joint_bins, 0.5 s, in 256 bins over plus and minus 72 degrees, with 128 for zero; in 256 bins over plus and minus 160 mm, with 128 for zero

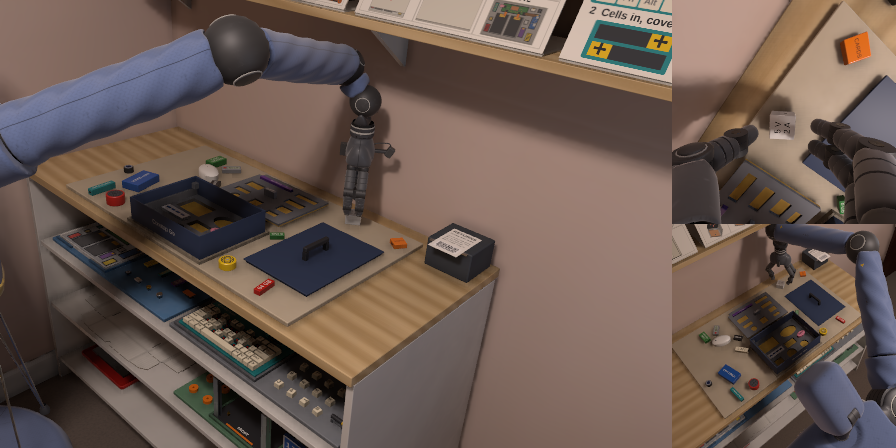R joints 117 22 -135 66 -69 36 -96, 974 -300 75, -1 1 -100, -68 -73 0, 67, tips 0 -45 177, 15 44 178, -15 44 178. Torso joints 497. Base. Camera 13 -1432 782, 55 69 -47, 80 -59 7

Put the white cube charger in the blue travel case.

127 128 128 128 128 128 128 97 128 132 128 128 124 128 128 124 128 128 128 128 128
